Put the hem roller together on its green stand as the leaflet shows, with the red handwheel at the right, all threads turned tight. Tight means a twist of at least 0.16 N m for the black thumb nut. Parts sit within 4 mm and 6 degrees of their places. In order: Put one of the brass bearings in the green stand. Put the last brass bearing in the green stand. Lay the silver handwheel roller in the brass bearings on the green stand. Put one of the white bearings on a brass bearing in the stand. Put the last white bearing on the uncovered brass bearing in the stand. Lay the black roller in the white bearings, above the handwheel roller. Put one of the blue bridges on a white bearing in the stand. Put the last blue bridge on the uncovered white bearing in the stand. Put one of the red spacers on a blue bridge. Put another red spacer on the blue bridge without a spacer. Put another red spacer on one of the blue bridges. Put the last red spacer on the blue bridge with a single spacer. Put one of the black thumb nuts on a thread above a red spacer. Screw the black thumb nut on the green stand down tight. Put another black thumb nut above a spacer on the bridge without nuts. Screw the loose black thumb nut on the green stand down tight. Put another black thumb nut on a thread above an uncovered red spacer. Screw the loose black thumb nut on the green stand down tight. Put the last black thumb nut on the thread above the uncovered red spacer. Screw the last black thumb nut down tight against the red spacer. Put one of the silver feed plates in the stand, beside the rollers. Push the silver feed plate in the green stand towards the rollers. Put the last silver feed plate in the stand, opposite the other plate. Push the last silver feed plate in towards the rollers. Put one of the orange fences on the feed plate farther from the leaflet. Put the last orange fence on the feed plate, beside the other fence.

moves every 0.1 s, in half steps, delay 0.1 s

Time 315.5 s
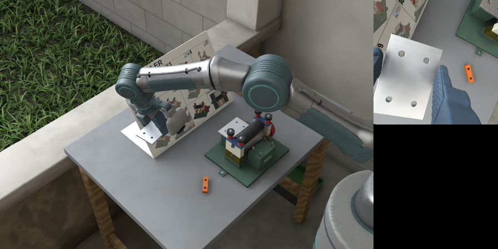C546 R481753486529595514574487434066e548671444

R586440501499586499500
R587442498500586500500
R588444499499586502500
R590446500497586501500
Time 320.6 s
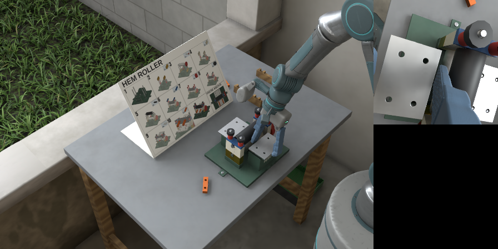C546 R553772489469595490432486572072e603632455

R524486481503500489460
R541490467507500482460
R556492457510500473460
R563498453511502469500
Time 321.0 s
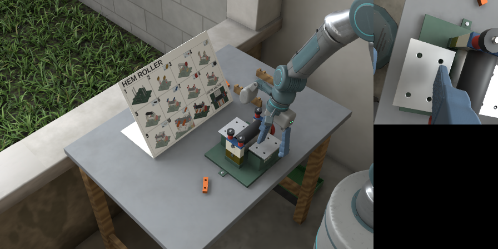C546 R559770485478597493431490571067e605629450

R560506455510502470472
R549510464508502477500
R533512477505500483500
R517518488
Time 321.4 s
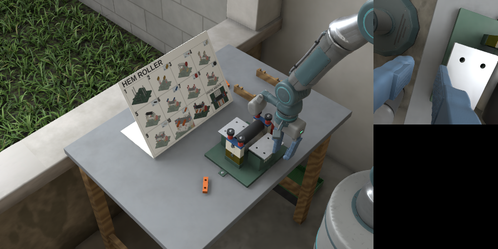C546 R570772476496600499431498572030e606626442

R506524497501500496500
R497516503
R493504507
R493498507
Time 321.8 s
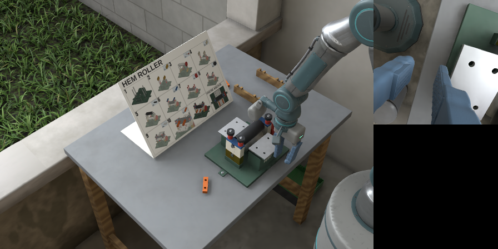C546 R570776476499600500431499572030e603628444

R493498507
R493498507500500500500
R493498507
R494498506
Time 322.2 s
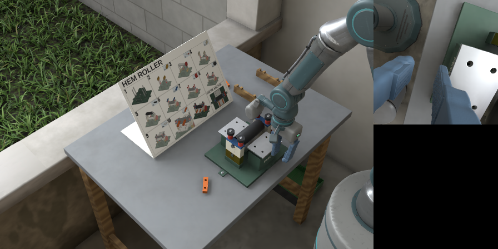C546 R569776478500600500431500572030e602628445

R497498503
R499498501
hold
R503496497
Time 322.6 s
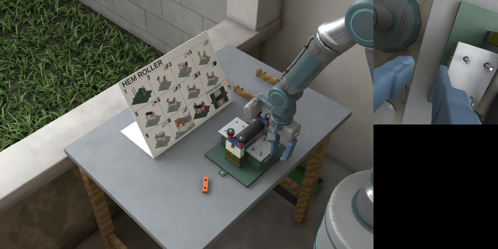C546 R568776479500600500431500572030e601629446

R507494493
R510484490
R508476491
R506480494
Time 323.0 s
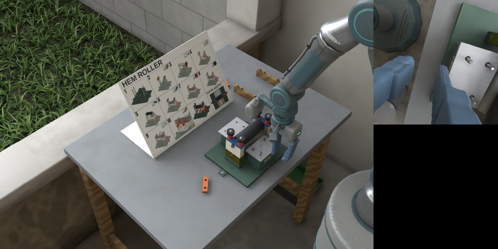C546 R569774478500600500431499572030e602628444

hold
hold
hold
R500474500501480501500
